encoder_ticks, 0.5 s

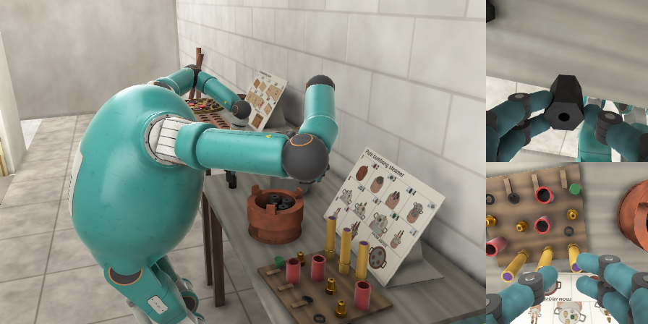R joints 85 76 -45 118 101 -103 -27, 417 -242 313, 0 2 -100, 0 100 2, 16, tips 0 -17 145, 12 16 147, -12 16 146. L joints 84 83 -79 131 -86 77 -15, 315 252 149, -21 -1 -98, 16 -99 -2, 26, tips 0 22 145, 12 -21 147, -12 -21 146. Torso joints 443. Base. Camera -86 -1190 769, 28 89 -37, 95 -30 -2
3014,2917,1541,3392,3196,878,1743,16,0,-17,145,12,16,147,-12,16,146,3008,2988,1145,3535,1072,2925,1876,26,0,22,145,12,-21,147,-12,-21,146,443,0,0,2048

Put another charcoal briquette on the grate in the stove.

3010,2916,1539,3391,3194,880,1741,16,0,-17,145,12,17,146,-12,15,146,3118,2785,1179,3477,1139,2980,2121,11,0,14,142,12,-14,144,-12,-16,145,444,0,0,2048
